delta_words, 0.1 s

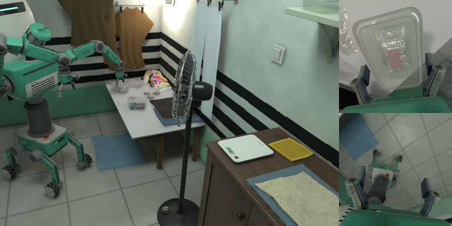R -599 793 1604, 0 100 0, -40 0 -92, 116. L -436 1163 2600, 0 100 0, -36 0 -93, 116. Base. Camera 1232, 2 49 87, 100 -5 0

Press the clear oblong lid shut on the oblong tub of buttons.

R right 0 tipaway 0 L up 20 near 2 tipaway 0 B500500500
